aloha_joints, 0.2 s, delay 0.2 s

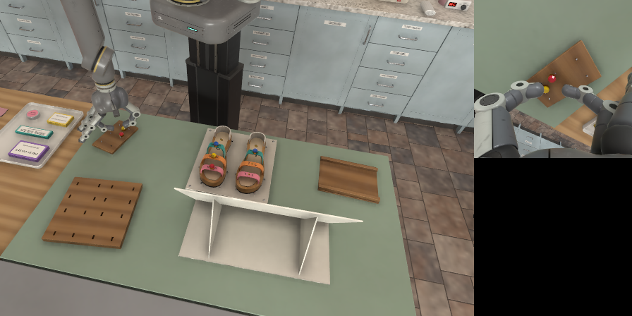R joints 10 54 -5 131 -37 -7 64, 393 -89 48, 0 0 -100, 82 -58 0, 29, tips 0 -27 158, 30 124 157, 0 25 160, -30 122 159. Torso joints 958. Base. Camera 919 665 847, -59 -30 -75, -51 86 6
[0.167, 0.944, -0.087, 2.281, -0.653, -0.127, 1.108, 0.19, 0.000, -0.027, 0.158, 0.030, 0.124, 0.157, 0.000, 0.025, 0.160, -0.030, 0.122, 0.159, 0.958, 0.000, 0.000, 0.000]

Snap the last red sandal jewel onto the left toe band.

[0.139, 1.026, -0.108, 2.235, -0.613, -0.174, 1.112, 0.19, 0.000, -0.027, 0.158, 0.030, 0.124, 0.157, 0.000, 0.025, 0.160, -0.030, 0.125, 0.156, 0.958, 0.000, 0.000, 0.000]
